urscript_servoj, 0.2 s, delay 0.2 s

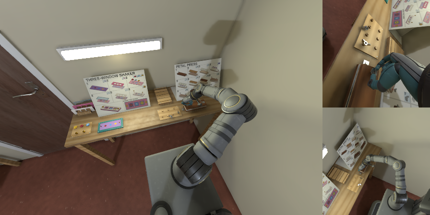R joints 67 55 47 90 -17 39 -91, 492 -212 868, 7 -29 -95, 50 84 -22, 8, tips 15 24 91, 15 52 92, 5 38 54. Torso joints 578. Base. Camera 12 138 1543, 59 -16 -79, -26 -96 0
servoj([1.1737, 0.9680, 0.8128, 1.5649, -0.2989, 0.6882, -1.5797])
rq_move(229)
set_thumb([0.015, 0.024, 0.091])
set_index([0.015, 0.052, 0.092])
set_middle([0.005, 0.038, 0.054])
set_torso([0.578])
set_base([0.000, 0.000, 0.0000])

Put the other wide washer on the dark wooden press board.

servoj([1.1712, 0.9769, 0.8077, 1.5638, -0.3022, 0.6810, -1.5821])
rq_move(241)
set_thumb([0.015, 0.026, 0.089])
set_index([0.015, 0.049, 0.091])
set_base([0.000, 0.000, -0.0002])
